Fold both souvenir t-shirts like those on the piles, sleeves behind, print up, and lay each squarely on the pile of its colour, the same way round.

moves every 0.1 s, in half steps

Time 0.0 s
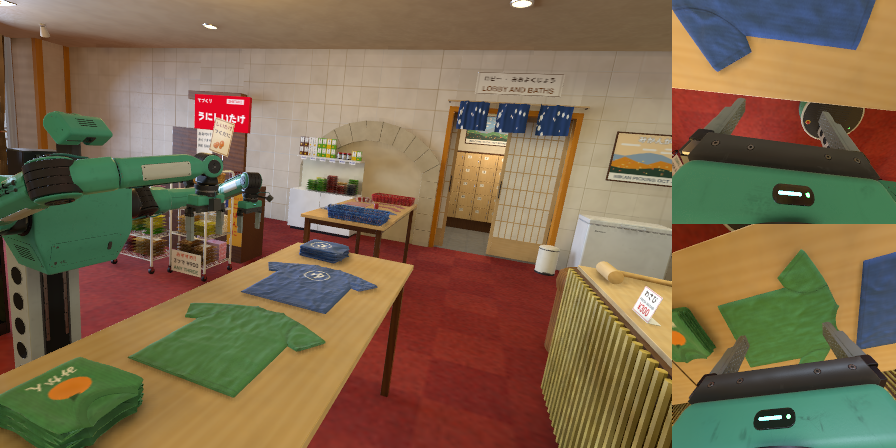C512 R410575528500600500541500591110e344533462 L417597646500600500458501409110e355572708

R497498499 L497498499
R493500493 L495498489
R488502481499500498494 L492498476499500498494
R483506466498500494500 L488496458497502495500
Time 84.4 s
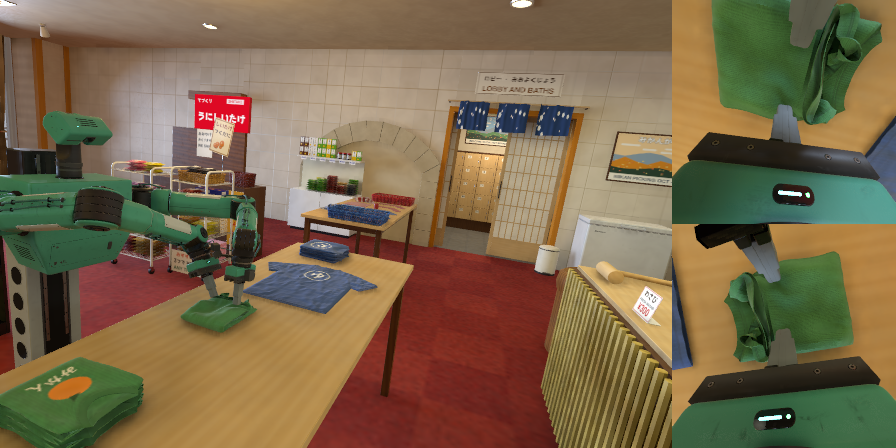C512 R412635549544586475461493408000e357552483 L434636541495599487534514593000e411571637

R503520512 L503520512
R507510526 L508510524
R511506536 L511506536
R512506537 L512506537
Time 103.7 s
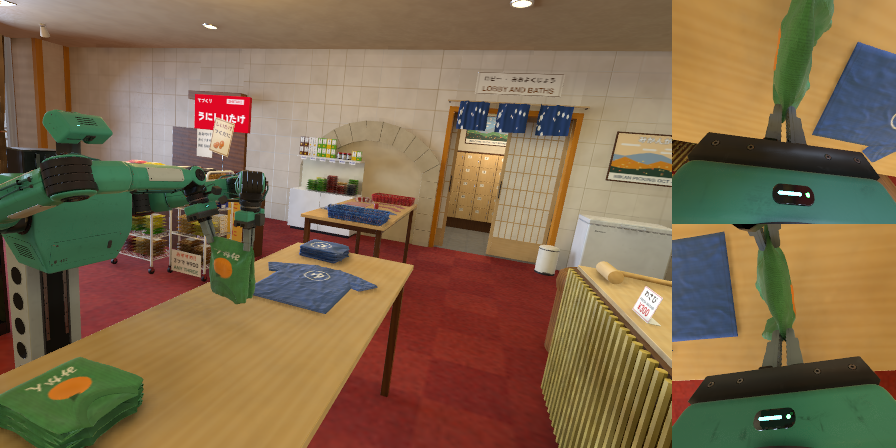C512 R410584547540591489474500403008e347531470 L442585540500600500526500597008e410547625

R497464469500482500500 L501464490500482500500e495478482
R498472463500480500500 L500472486500478500500
R497480454500474500500 L501478483502474499500
R497482447502470499500 L499482479502472499500
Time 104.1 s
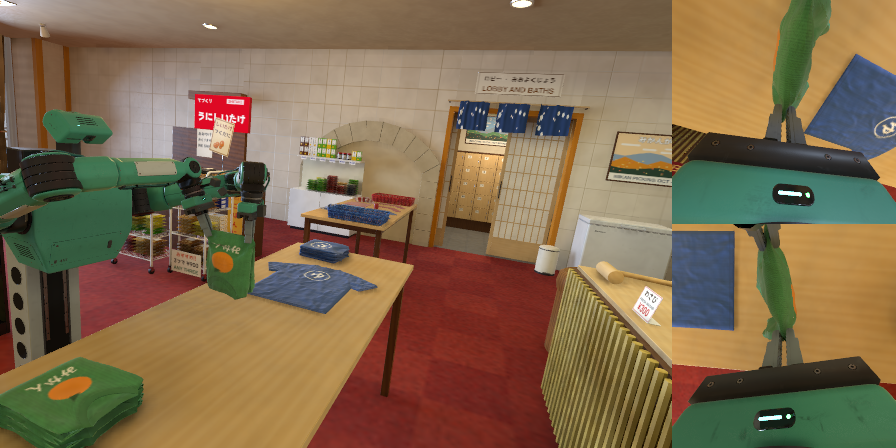C512 R410577540541591496490500401008e343531461 L443579537500600500510500599008e410543621

R498482440502468499500 L497482476499468498500
R496484437500466500500 L497482476499466498500
R496486434500464500500 L494484475500464500500
R500486432500462500500 L491488475500462500500
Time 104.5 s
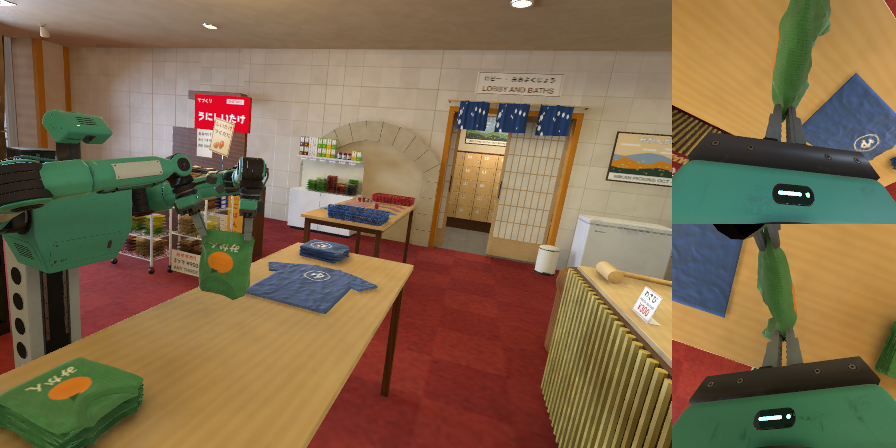C512 R410574526541591506515500401007e336536446 L443576532500600500485500599007e409541616

R500490432500462500500 L488490474500462500500e495488473
R499492434500462500500 L485492476500462500500
R499494439500462500500 L482492478500464500500
R500494443500464500500 L479494478500464500500
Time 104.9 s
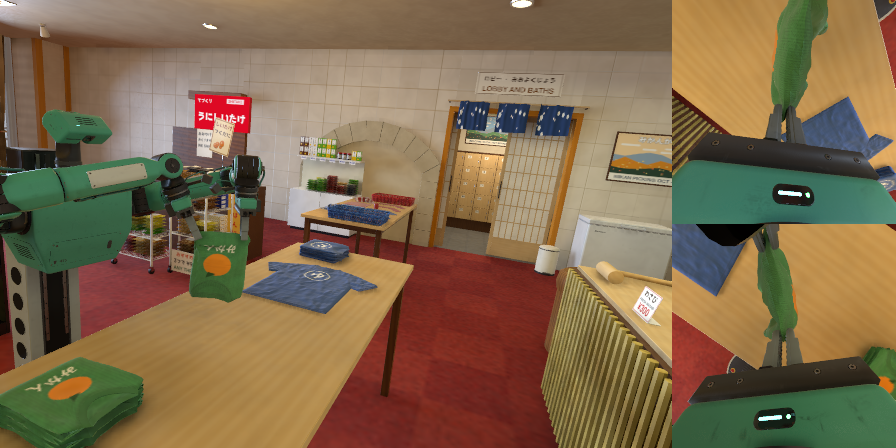C512 R410573512537591518543500410007e329542435 L440574527500600500458500591007e408538611

R501496445500466500500 L480494480500464500500
R500496448500466500500 L478496481500466500500
R500496448500466500500 L476496480500466500500
R500496448500466500500 L474496478500466500500e493490478
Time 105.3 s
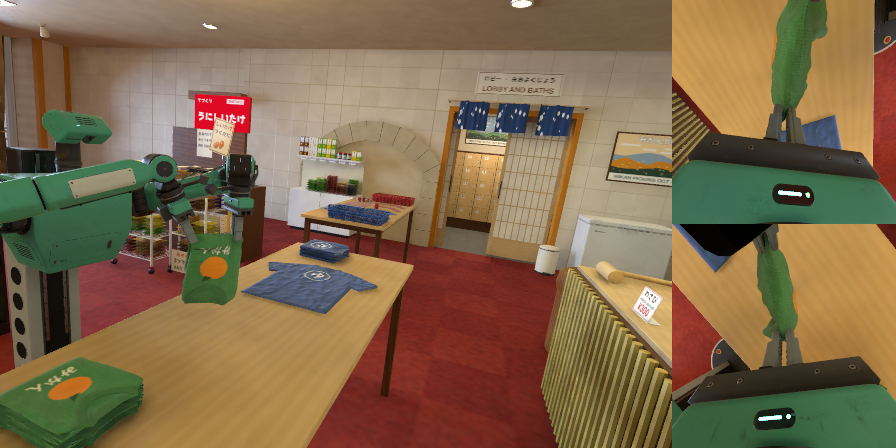C512 R411572500531591526564500423007e324548429 L436574522500600500435500576007e407538608

R501498450499464498500 L473496477500466500500e493488478
R501498452499464498500 L472496478500466500500
R501496457500466500500 L472498478500466500500
R502498458500468500500 L471498480500468500500
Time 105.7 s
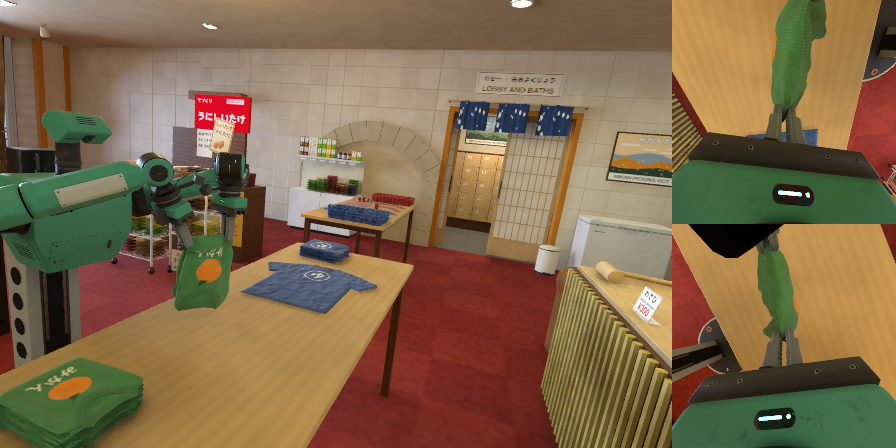C512 R411572489524591534582500443007e323552426 L430574516500600500418500557007e406535604

R502498466500472500500 L474498481500472500500
R501498471500476500500 L476496484500476500500
R499498477500478500500 L478498488500478500500
R500498481499482498500 L481498488500482500500
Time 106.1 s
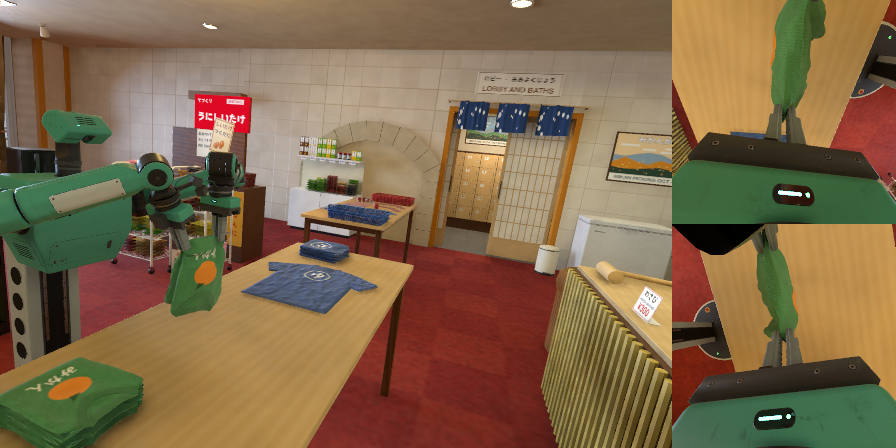C512 R412572482517591538591500460007e323554426 L425573512500600500409500540007e405534602

R500498486499486498500 L485498491500488500500
R498498489498490501500 L489498493499490498500e495494489
hold
R498496501 L497498502500498500500
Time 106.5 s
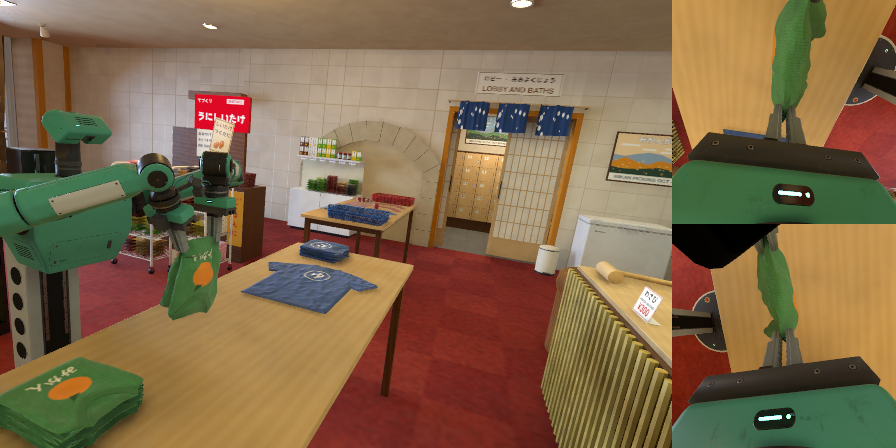C512 R412572479514591538594500467007e324554427 L423574510500600500406500533007e405533600

hold
hold
hold
hold
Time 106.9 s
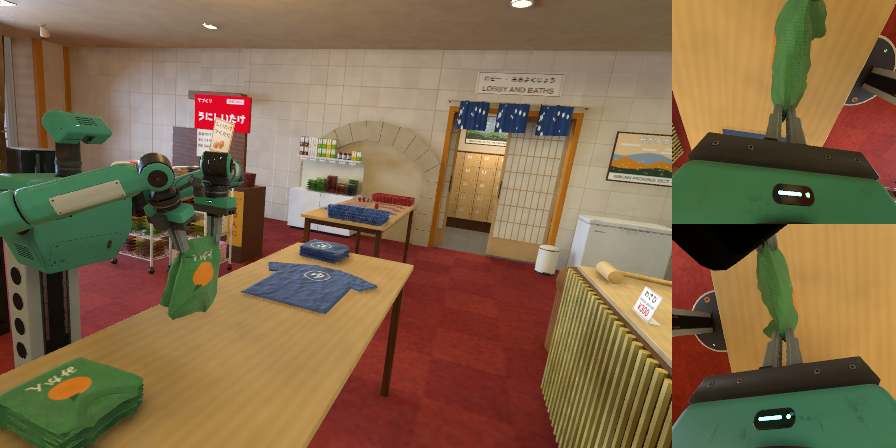C512 R412572479514591538594500466007e324554427 L423573511500600500406500533007e405533600

R498498504 L498498504
L499498506
hold
R499498503
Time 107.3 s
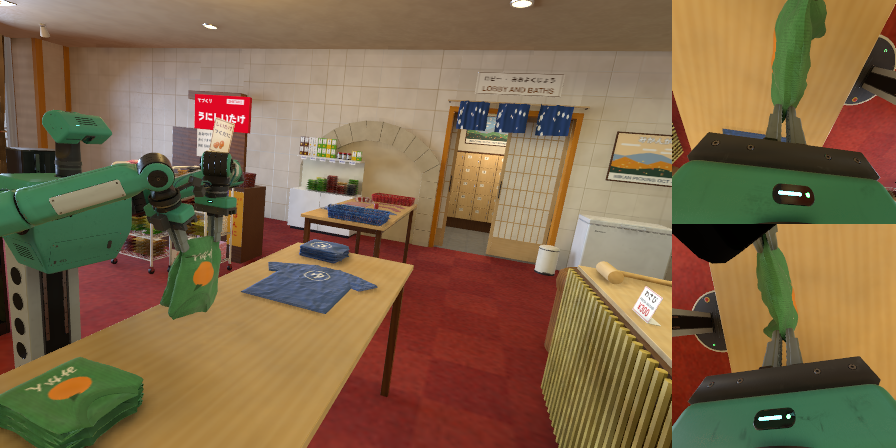C512 R412572479514591538594500466007e324554427 L423573511500600500406500533007e405533601

hold
hold
hold
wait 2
B500498500
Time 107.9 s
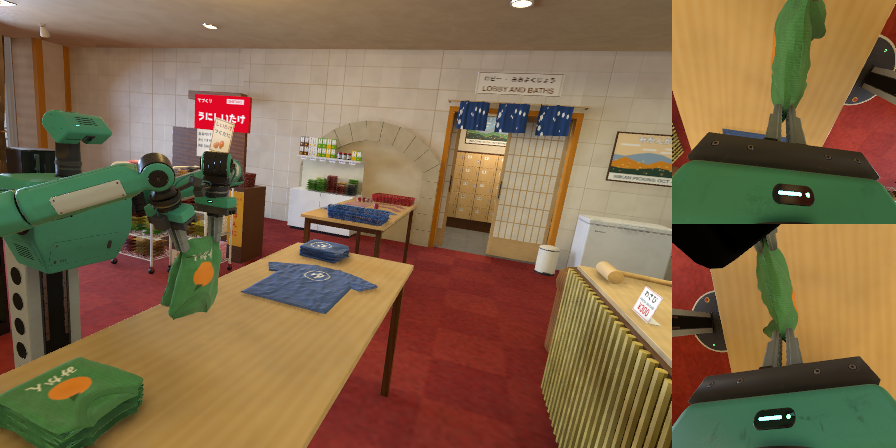C512 R412572479514591538594500466007e324554427 L423573511500600500406500533007e405533601

B502490500
B504479500
R497500495502500499500 B506469500
B507459500
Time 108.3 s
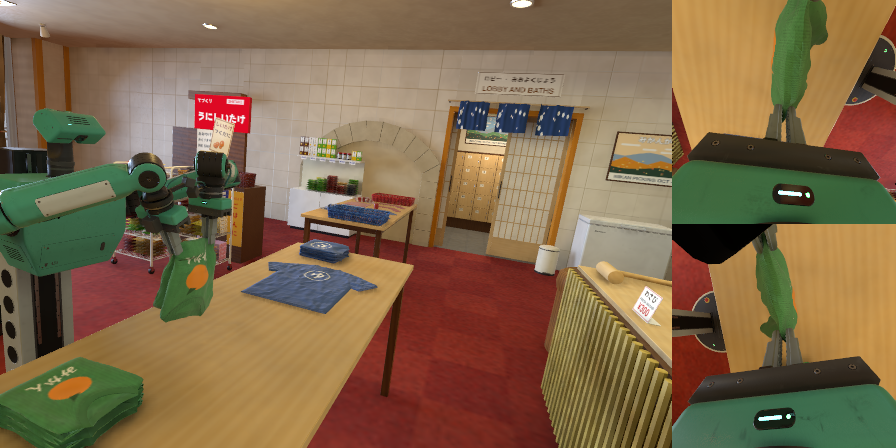C512 R410572470514591538594500466007e322554419 L421574501500600500406500533007e403533593

R495498496 B508451500
B510444500
B511439500
B511435500
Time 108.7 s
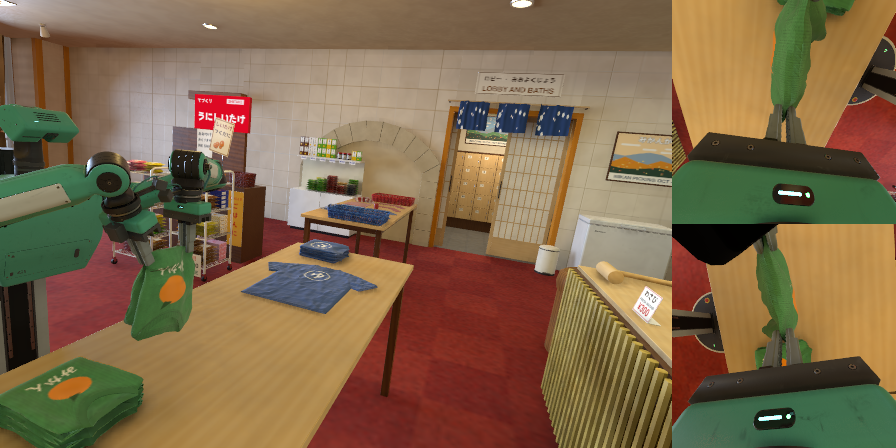C512 R404572446514591538594500466007e316554396 L415573477500600500406500533007e397533570

B511434500
B512435500
B512436500
B510441500
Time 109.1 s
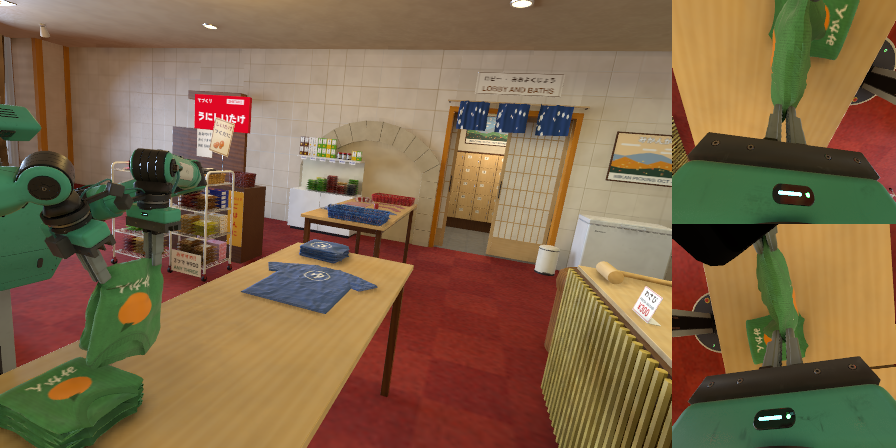C512 R396572417514591539594500466007e309554368 L407574449500600500406500533007e390533542

B509447500
B508453500
B507461500
B505472500
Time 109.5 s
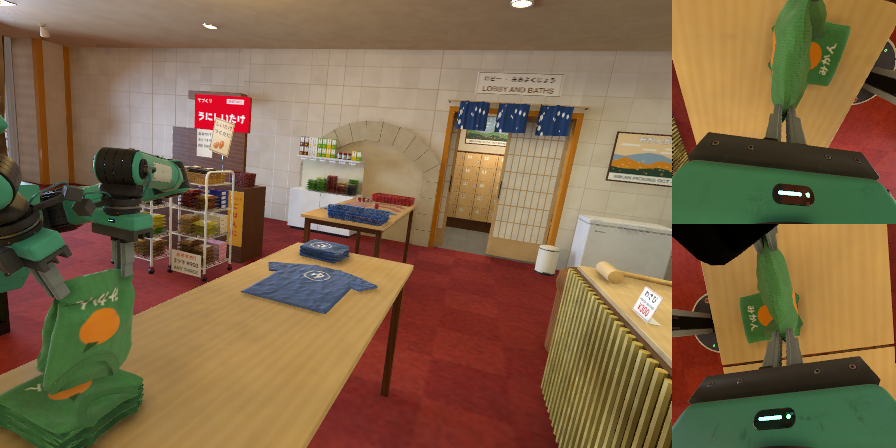C512 R391572398514591539594500466007e303554348 L402573430500600500406500533007e384533522

B503483499
B501493500
hold
hold
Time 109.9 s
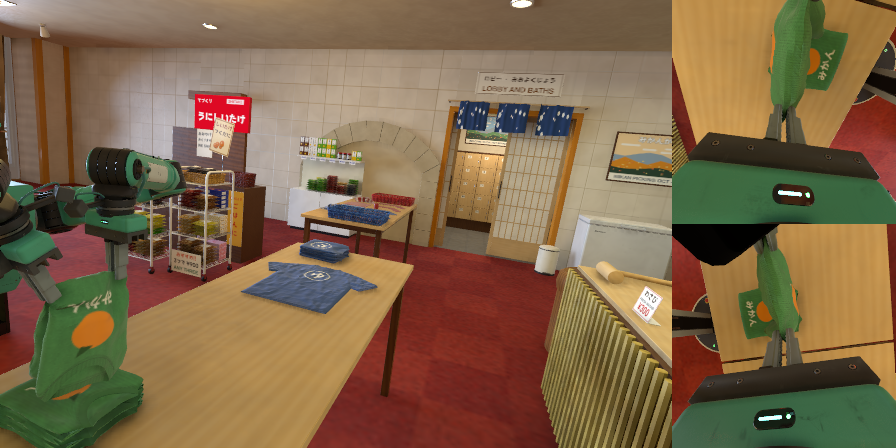C512 R391572397514591538594500466007e302554344 L402573428500600500406500533007e383533518

hold
hold
hold
hold
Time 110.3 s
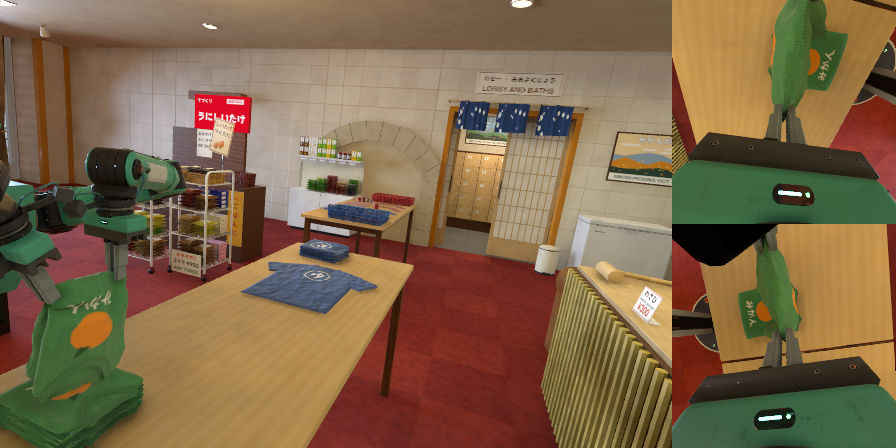C512 R391572396514591539594500466007e302554343 L402574427500600500406500533007e383533517

hold
hold
hold
hold
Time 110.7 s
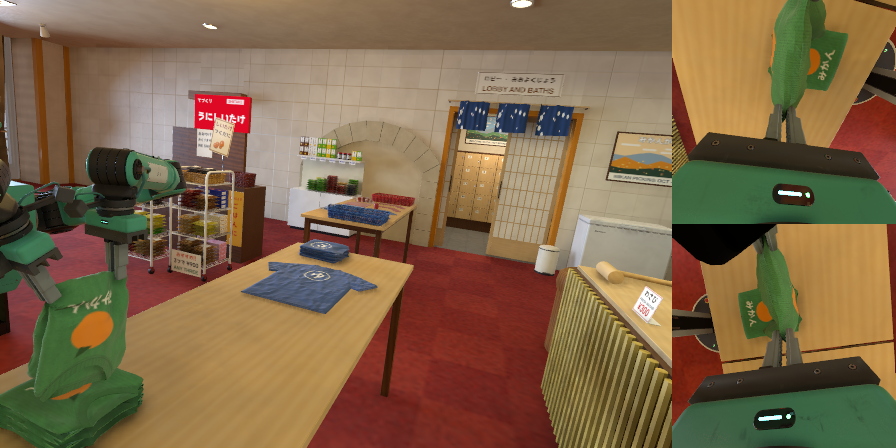C512 R391572396514591539594500466007e302554343 L402573428500600500406500533007e383533517

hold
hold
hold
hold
